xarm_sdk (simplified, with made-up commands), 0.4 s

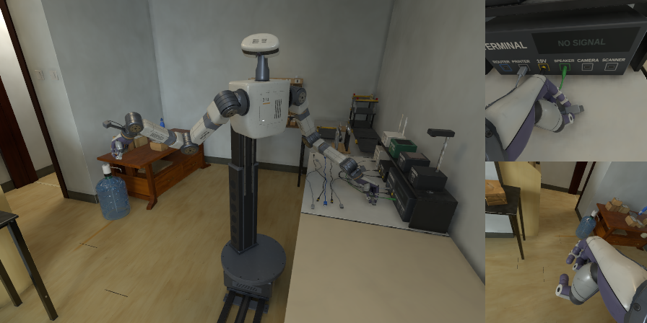R -191 -692 288, 5 -33 -94, -99 -13 0, 11, tips 17 28 106, 17 66 108, 7 43 74, -10 40 66, -21 39 59. L 525 395 16, 44 -25 -87, -50 -87 0, 4, tips 14 -32 124, 16 -59 126, 6 -44 65, -10 -40 58, -21 -41 53. Base. Camera 1029 -828 719, -75 54 -39, 59 81 -1
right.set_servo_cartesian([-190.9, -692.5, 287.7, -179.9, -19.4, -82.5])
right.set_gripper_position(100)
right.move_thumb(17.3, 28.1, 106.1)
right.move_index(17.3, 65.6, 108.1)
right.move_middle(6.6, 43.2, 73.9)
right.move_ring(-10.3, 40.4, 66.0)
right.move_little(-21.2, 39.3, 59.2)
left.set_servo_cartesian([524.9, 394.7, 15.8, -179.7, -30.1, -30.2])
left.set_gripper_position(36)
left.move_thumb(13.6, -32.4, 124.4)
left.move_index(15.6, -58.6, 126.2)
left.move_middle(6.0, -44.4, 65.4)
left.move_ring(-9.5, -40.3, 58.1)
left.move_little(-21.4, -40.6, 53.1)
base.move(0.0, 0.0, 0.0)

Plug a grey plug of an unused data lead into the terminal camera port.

right.set_servo_cartesian([-190.7, -692.3, 287.8, -180.0, -19.4, -82.6])
right.set_gripper_position(103)
right.move_thumb(17.4, 27.7, 106.2)
right.move_index(17.6, 66.1, 108.3)
right.move_middle(6.6, 43.2, 74.0)
right.move_ring(-10.3, 40.5, 65.6)
right.move_little(-20.9, 39.3, 59.1)
left.set_servo_cartesian([524.7, 394.5, 30.7, -179.7, -30.1, -30.2])
left.set_gripper_position(0)
left.move_thumb(15.8, -44.8, 120.9)
left.move_index(17.6, -45.0, 121.6)
left.move_middle(6.0, -45.4, 63.0)
left.move_ring(-10.1, -41.2, 56.9)
left.move_little(-21.2, -41.1, 51.8)
